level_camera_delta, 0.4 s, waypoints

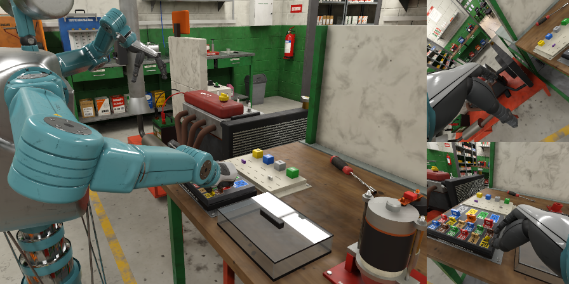R -2 409 737, -21 81 54, 89 -7 45, 6, tips 15 32 124, 15 62 125, 7 43 74. L -239 192 1179, 0 100 0, -87 0 -49, 96, tips 15 12 123, 21 -106 124, 4 -106 125. Base. Camera 480, -1 36 93, 100 2 0

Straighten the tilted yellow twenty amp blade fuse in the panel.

R500502501501500501499t500500500i500499500m500500499 L500500500 B500500500
